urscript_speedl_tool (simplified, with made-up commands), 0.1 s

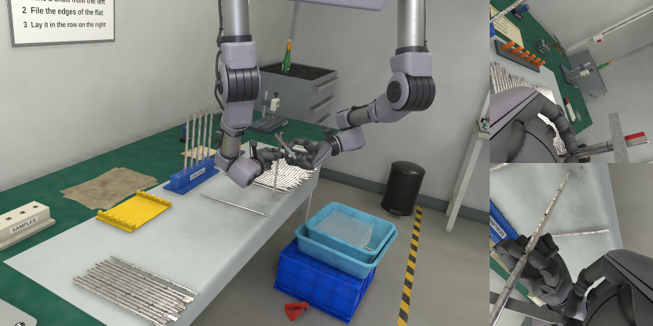R 179 422 1189, -94 -28 -19, -25 95 -17, 0, tips 15 34 109, 21 52 110, 5 45 62, -12 43 55, -28 40 51. L 174 464 1271, 88 -11 46, 42 -25 -87, 0, tips 15 -37 109, 21 -53 109, 5 -45 63, -12 -43 56, -28 -40 51. Base. Camera 646, 4 38 93, 99 -11 0

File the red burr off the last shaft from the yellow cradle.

right: speedl(in_tool([-0.055, 0.012, -0.005, 0.00, 0.00, 0.00]), a=5)
right: rq_move(255)
right: set_thumb([0.000, 0.000, 0.000])
right: set_index([0.000, 0.000, 0.000])
right: set_middle([0.000, 0.000, 0.000])
right: set_ring([0.000, 0.000, 0.000])
right: set_little([0.000, 0.000, 0.000])
left: speedl(in_tool([0.000, 0.000, 0.000, 0.00, 0.00, 0.00]), a=5)
left: rq_move(255)
left: set_thumb([0.000, 0.000, 0.000])
left: set_index([0.000, 0.000, 0.000])
left: set_middle([0.000, 0.000, 0.000])
left: set_ring([0.000, 0.000, 0.000])
left: set_little([0.000, 0.000, 0.000])
set_base([0.000, 0.000, 0.00])
